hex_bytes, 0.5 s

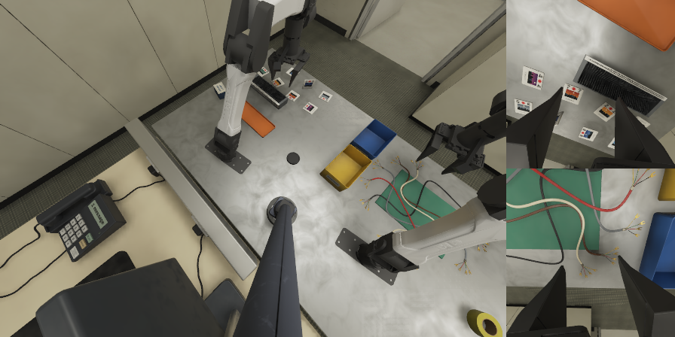R 574 499 205, 0 100 -3, -81 2 58, 75. L 112 499 569, 4 100 -7, -84 7 53, 75. Camera 619, 0 93 36, 100 0 0

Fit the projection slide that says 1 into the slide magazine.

8008008008008008000003045AC86E7A55BA2CE000
